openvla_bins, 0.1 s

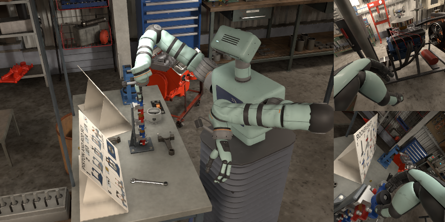R -128 -67 1595, 2 84 54, -12 -53 84, 38, tips 13 13 104, 20 65 106, 5 64 105. L 145 202 1065, -40 87 28, -48 -46 74, 38, tips 13 -14 105, 20 -65 105, 5 -64 106. Base. Camera 1074, -2 -85 -53

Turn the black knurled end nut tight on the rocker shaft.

128 128 128 128 128 128 122 128 128 128 128 128 128 128 128 128 128 128 128 128 128 128 120 128 128 128 128 128 128 128 128 128 128 128 128
